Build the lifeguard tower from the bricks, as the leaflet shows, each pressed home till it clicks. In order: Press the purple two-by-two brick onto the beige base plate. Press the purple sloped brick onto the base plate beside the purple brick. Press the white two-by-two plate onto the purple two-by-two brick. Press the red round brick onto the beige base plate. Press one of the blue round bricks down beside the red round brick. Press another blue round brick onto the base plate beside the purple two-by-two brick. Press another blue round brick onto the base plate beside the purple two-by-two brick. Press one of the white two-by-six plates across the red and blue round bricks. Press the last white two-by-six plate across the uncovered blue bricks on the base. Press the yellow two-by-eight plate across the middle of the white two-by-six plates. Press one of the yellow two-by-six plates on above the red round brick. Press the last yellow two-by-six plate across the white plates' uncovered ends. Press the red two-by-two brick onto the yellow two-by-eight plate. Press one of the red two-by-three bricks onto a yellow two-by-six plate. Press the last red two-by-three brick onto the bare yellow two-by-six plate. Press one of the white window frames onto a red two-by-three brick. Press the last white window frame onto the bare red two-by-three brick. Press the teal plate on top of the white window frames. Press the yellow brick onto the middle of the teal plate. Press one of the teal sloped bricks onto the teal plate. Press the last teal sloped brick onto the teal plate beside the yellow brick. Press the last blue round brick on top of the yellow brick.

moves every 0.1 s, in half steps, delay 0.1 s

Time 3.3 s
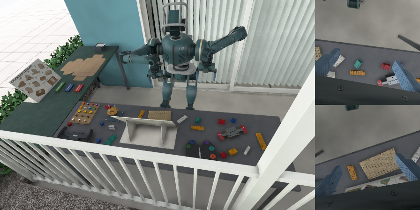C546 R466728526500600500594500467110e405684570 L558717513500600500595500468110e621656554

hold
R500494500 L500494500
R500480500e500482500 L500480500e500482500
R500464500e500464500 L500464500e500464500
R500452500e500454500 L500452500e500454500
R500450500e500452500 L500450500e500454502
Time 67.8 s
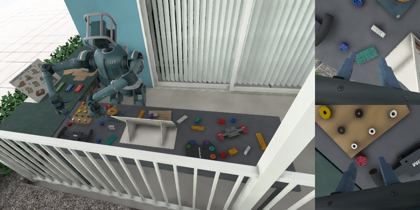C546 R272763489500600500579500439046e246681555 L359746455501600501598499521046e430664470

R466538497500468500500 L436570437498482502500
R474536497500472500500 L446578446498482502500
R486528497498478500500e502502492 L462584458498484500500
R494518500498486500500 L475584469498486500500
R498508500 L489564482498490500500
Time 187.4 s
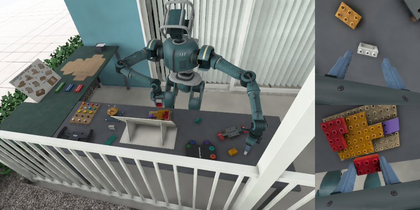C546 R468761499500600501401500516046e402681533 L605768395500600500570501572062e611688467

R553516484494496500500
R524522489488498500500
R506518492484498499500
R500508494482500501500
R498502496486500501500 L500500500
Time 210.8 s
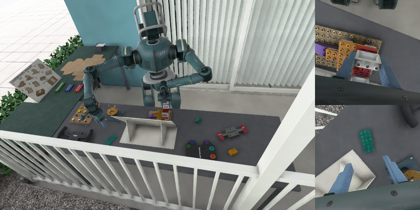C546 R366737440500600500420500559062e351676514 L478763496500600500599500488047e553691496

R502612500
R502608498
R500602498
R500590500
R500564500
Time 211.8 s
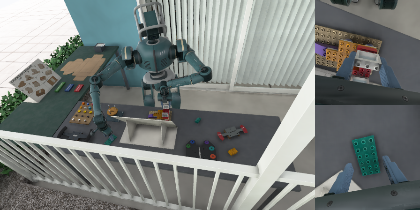C546 R366776440500600500420500559062e355693509 L478763496500600500599500488047e553692496

hold
hold
L498502500
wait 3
L500502500498500498500
L498506500496500496500
L498508502
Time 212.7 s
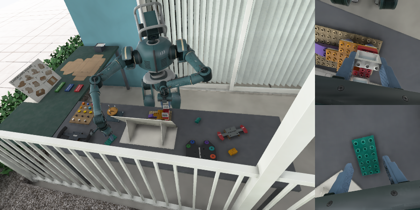C546 R366776440500600500420500559062e355693510 L478763496500600499599499487047e551692495

L500508502
L500508500
L500508500
L500510500
L500512502
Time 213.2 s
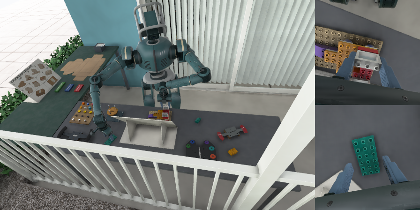C546 R366776440500600500420500559062e355693510 L478765496501600499599499487047e551693495

L502518502
L502518502
L502524502
R500502498 L502528502
L502530502
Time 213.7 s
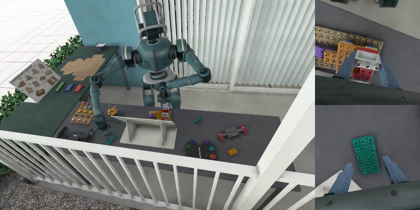C546 R366776441500600500420500559062e355693509 L478766496501600498599499487047e551693495

hold
L502532502
hold
hold
R500508498 L502516502
R500518498 L500504500
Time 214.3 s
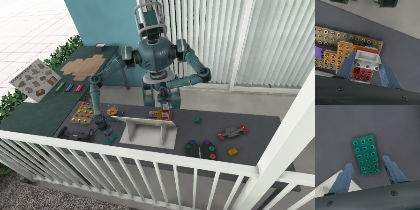C546 R366776441500600500420500559062e355693509 L478766496501600498599499487047e551693495

R500530498 L500502500
R500534498500502500500 L500500500500500498510
R500530500 L500500500500500498509
R500520500
R500510500
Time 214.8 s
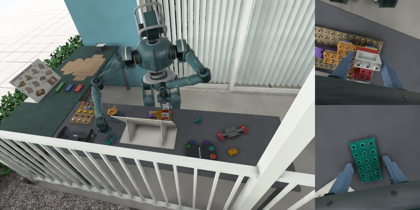C546 R366783440500600500420500560062e357696508 L478766496502600498599498487056e551694495

R500504500
hold
R500500500500500500460
R500500500500500500460
R500500500500500500460
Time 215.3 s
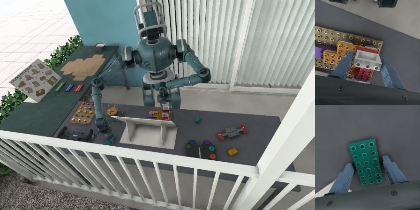C546 R366784440500600500420500560056e358697508 L478766496502600498599498487056e550693495

R500500500500500500460
R500500500500500500490
R500500500500500500490
R500500500500500500490 L500498500
L500488500
L500476500e502480498
L500464500502500502500
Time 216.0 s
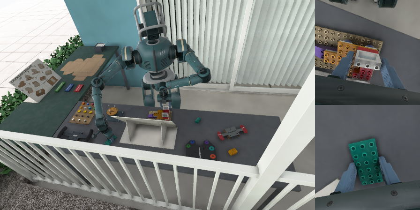C546 R366784440500600500420500560047e358697508 L478765496502600498599498487056e551693495

R500498500 L502456500
R500488500 L518458501
R500472500500498500500 L536468501
R500446500500496500500 L566488503
R500422500500494500500 L592504504500500500490
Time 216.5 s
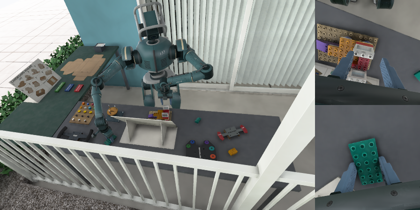C546 R366782440500600500420500560047e357696508 L481755496501600499599499487056e556687496

R500404502500494500500e479450513 L606514504e598496562
R500394502500494500500 L610518504e597496574
R500390500502492500500 L610520502500500500500e591494582
R500390500502492500500 L610522504
R500390500500492500500 L610520502
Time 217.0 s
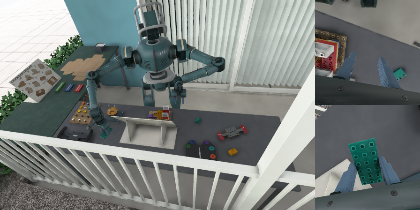C546 R366757440500600500416500555047e352684512 L508758497500600500599500487046e580686514

R500390500500492500500 L610520504
R504390502502492500500 L604518504
R508392502502492500500 L590516502
R514392505500492500500e506456502 L566512501
R522394509500492500500e508454502 L542508502
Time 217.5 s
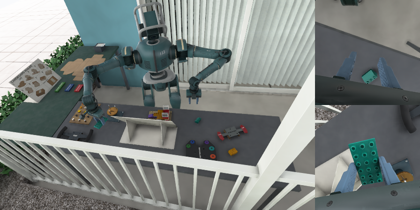C546 R367727441500600500413500549047e351674514 L535763498500600500599500487046e596686538

R537404517500492500500 L518504501
R553418522500492500500 L506502500
R571448529500492500500
R587482537502494500500
R594514540502494500500
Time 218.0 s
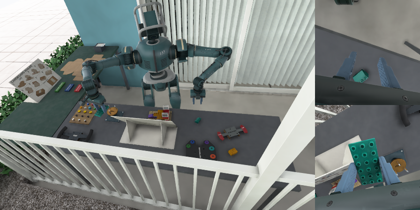C546 R378704445500600499409500542047e352664515 L541764498500600500599500487046e597686543

R593532538500492498500
R592542540500492498500
R592544540500492498500e513504484
R594544540500492500500e521498479
R595544538502492500500
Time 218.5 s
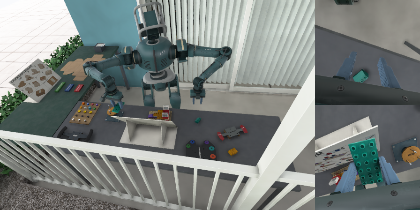C546 R403712456500600500407500536047e354665513 L541764498500600500599500487046e597686543

R594544540502492500500
R593542538500492498500
R592542540498492498500
R592544540500492498500
R593542538500492500500
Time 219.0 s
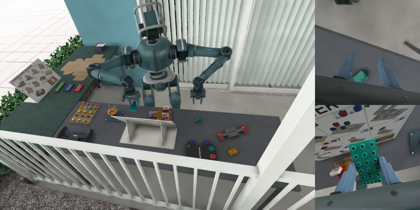C546 R428723466500600500404500529047e363666504 L541764498500600500599500487046e597686543

R595542538500492500500
R594542540500492500500e570506461
R594544540500494500500e576508463
R592544540500494498500e579510467
R593544538500492498500e585520469
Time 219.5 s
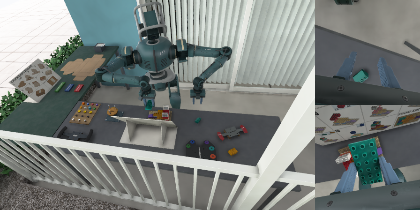C546 R453735477499600500403499522047e381669494 L541764498500600500599500487046e597686543

R589546536500492500500e585526473
R585552535500492500500e583530479
R559562524500494498500e561530488
R533564513500494498500e536534493 Le500498500
R512552504
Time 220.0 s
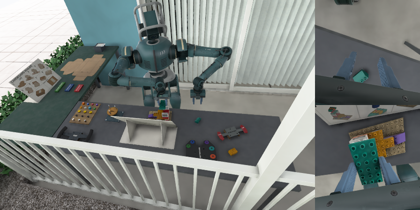C546 R475748486500600500401500516047e402675487 L541764498500600500599500487046e597686543

R502536500500496500500
R500518500
R500506500 L500500500
hold
hold
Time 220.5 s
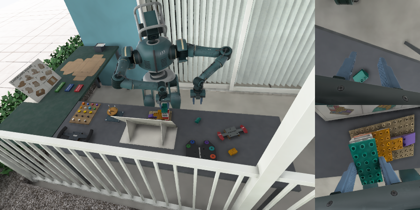C546 R476757487500600500401500513047e404680487 L541764498500600500599500487046e597685542

R500504498
R502508496
R504510498498500498500
R502510498
R500508500
R500508500
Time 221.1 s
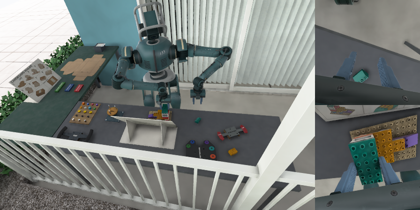C546 R477759486501600500401501513047e404681487 L541764498500600500599500487046e597685542

R500510500
R500514500
R500520500
R498524502
R498526502
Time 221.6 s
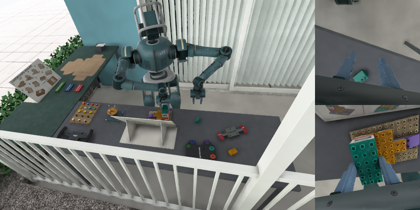C546 R477760486501600499401501513047e405682487 L541764498500600500599500487046e597685542

R498530502
R498534502
hold
R498534502
hold
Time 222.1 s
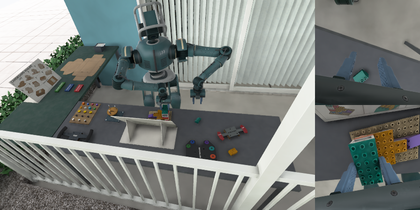C546 R477761486501600499401501513047e405682487 L541764498500600500599500487046e597685542

hold
R498516500
R500504500
R500500500
R500500500502500502510
R500500500502500502509
hold
